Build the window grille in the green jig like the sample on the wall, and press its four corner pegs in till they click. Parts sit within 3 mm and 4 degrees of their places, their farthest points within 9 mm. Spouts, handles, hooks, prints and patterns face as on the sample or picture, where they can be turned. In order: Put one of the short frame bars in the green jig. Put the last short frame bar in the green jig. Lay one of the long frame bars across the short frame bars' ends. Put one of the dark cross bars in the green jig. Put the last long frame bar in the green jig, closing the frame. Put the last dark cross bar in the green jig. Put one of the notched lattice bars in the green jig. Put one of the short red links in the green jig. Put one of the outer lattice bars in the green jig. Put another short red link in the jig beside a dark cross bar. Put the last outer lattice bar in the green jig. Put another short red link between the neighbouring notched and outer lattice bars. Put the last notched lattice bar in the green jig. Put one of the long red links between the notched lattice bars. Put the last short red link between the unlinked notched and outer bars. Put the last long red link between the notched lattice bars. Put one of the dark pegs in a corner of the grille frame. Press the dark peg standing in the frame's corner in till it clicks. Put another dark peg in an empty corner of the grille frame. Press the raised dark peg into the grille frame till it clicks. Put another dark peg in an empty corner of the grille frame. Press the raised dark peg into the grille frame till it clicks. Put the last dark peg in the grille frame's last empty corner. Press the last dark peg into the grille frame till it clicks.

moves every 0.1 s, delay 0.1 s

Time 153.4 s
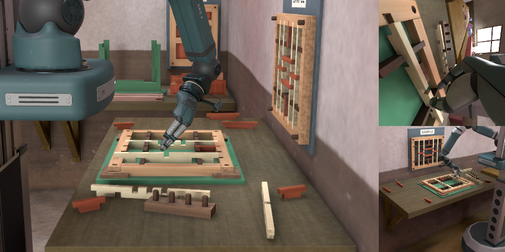C512 R484578573442582496504498400011t515528624i515566626m506543574e482460562

R500514500t500505500i500495500
R500511499
R500506500i500494500
Rt500504500i500494500
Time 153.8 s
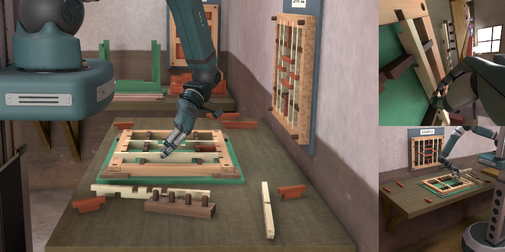C512 R484583573442581496504498400007t515531624i516562626m506543574e483464564

R500501500t500504500i500494500
Rt500504500i501494500
Rt501503499i501495498
R499502500t501507497i501491496m500500497
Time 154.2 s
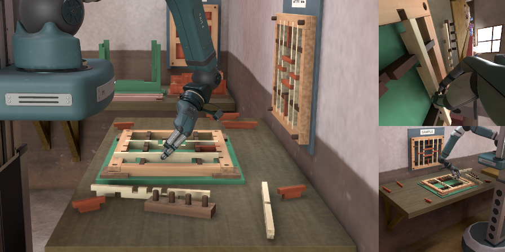C512 R484584573442582496504498400002t515534625i516558627m506543574e483465564

R498504499t502512495i503487494
R499504498t501513496i502488495m500500497
R499503497t502513496i502488496m500500497
R499503501m500500497
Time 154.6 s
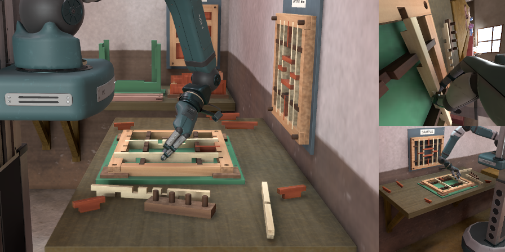C512 R484584573442582496504498400000t514534624i517555625m506544572e483465564

R499503505500499500500i502490496m500500497
R499504502
R500506497i502487495m500500497
R500506495500501500500
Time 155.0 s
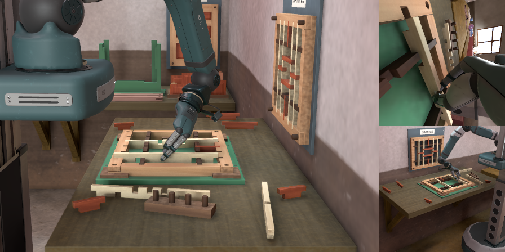C512 R484585573442581495505498400000t514536623i516557625m506544568e483466565

hold
R499503500500500500500t504512496i502489496m500500497
R499503504500499500500
R500504503
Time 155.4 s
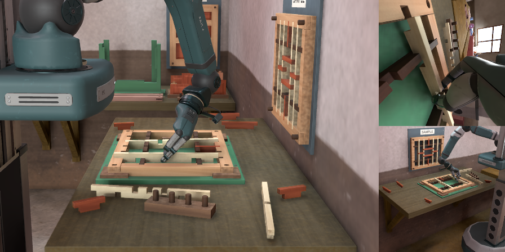C512 R484586573442581496504498400001t514534624i516556625m506544566e483466564

R500505500i502488496m500501498
R500506499
R500505499t502508498i501490497
Rt501503499i501497499m500499501
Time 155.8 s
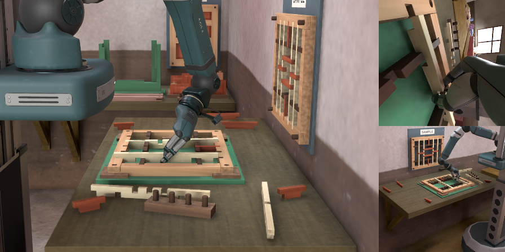C512 R484587573442581495505498400001t515535623i516557625m506545563e483467565

R500501499t500499500i500501500m500499501
R500500499t500497500i500504500
R500498500t500496500i499505500
R500497500t500494500i499508499m500501504
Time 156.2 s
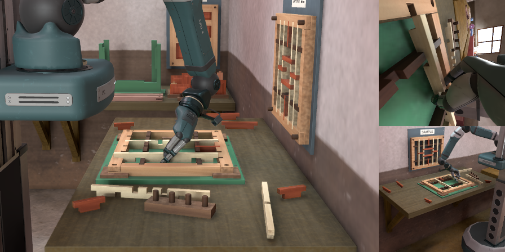C512 R484587573442581496505498400003t514533624i516559626m506544564e483468565

R500494500t500497501i499505500m500500504
R500489499t501498501m500499508
R500483499m500499506
R500479500m500500505
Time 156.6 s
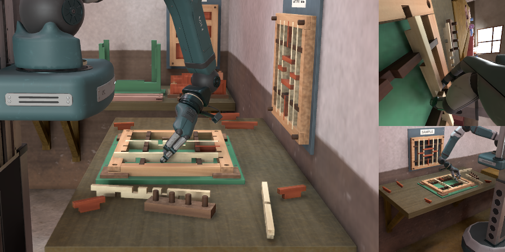C512 R484585573442581496505498400011t514528624i515566625m507544568e483465564

R500480500500500500500
R500488500m500500502
hold
hold
